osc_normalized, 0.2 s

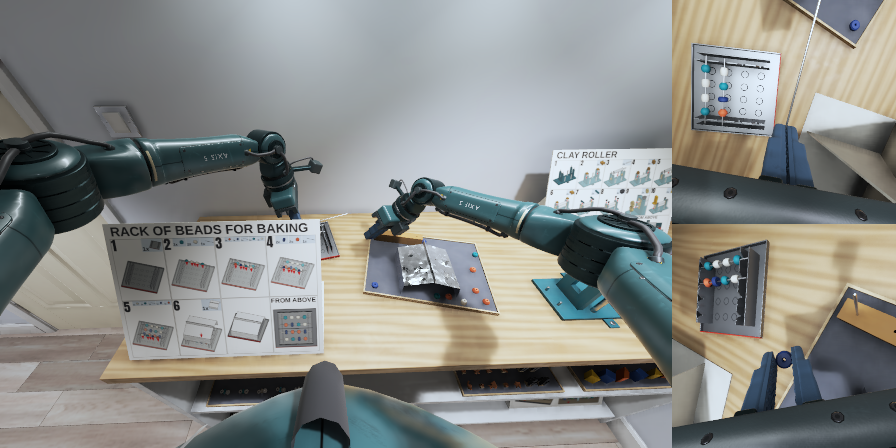R 619 -128 90, 22 52 -83, 47 -80 -38, 17. L 581 73 171, 2 -20 -98, -100 -9 0, 0. Base. Camera 114 -3 571, 76 -3 -65, -4 -100 0

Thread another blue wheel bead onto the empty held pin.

[-0.031, 0.031, 0.093, 0.180, 0.089, -0.096, 0.74, 0.000, 0.000, 0.000, 0.000, 0.000, 0.000, 1.00, 0.000, 0.000, 0.000]
